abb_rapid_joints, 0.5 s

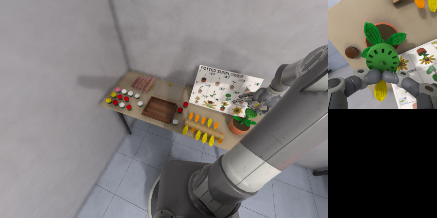R joints 40 21 4 106 -18 54 -93, 498 -328 203, 8 -8 -99, 71 70 0, 0, tips 0 -13 158, 30 111 167, 0 9 160, -30 111 168. Torso joints 702. Base. Camera 13 164 812, 58 6 -81, 10 -99 0
MoveAbsJ [39.5,21.4,3.9,105.7,-18.0,54.1,-92.6], vmax, fine, tool0;
g_MoveTo 0.0;
Set_thumb [0.0,-13.2,158.1];
Set_index [30.3,111.2,167.3];
Set_middle [0.0,9.3,160.0];
Set_ring [-30.3,110.5,168.1];
Set_torso [702.2];
Set_base [0.0,0.0,0.0];

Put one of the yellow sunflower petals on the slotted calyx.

g_MoveTo 8.5;
Set_thumb [0.0,-16.7,158.1];
Set_index [30.3,115.7,164.3];
Set_middle [0.0,14.0,159.9];
Set_ring [-30.3,115.5,164.6];
